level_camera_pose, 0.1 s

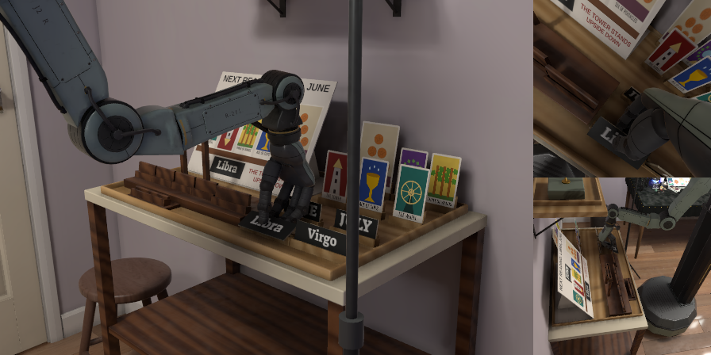R -4 415 1156, -37 87 -34, 60 50 63, 5, tips 19 39 149, 27 63 149, 5 64 149, -17 62 146. Base. Camera 1272, -1 27 96, 100 3 0
R499604539463587466560550563005t500500500i500500500m500500500r500500500 B500500500

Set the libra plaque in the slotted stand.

R499603539463587467560550563000t501506498i500498499m500499500r501498499
